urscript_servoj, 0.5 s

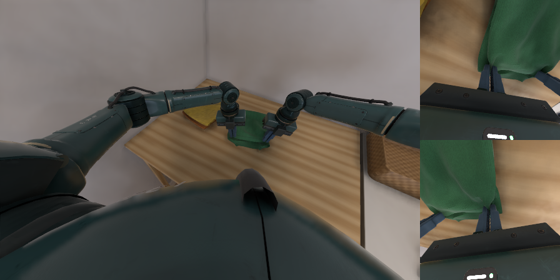R joints 83 30 -104 78 96 -65 44, 525 -128 794, -2 18 -98, 3 -98 -18, 4. L joints 69 16 -82 73 78 -75 57, 518 17 793, 0 -21 -98, 4 -98 21, 4. Torso joints 357. Base. Head 14 53. Camera 102 18 1277, 59 15 -79, 25 -97 0
servoj([1.4483, 0.5202, -1.8109, 1.3526, 1.6726, -1.1338, 0.7662]) # right
rq_move(245) # right
servoj([1.2071, 0.2874, -1.4394, 1.2707, 1.3528, -1.3124, 0.9965]) # left
rq_move(245) # left
set_torso([0.357])
set_base([0.000, 0.000, 0.0000])
set_head([0.2482, 0.9187])

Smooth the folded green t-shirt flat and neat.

servoj([1.4466, 0.5353, -1.8012, 1.3354, 1.6809, -1.1450, 0.7315]) # right
rq_move(191) # right
servoj([1.2083, 0.3132, -1.4303, 1.2781, 1.3595, -1.3188, 0.9762]) # left
rq_move(190) # left
set_base([0.000, 0.000, 0.0004])
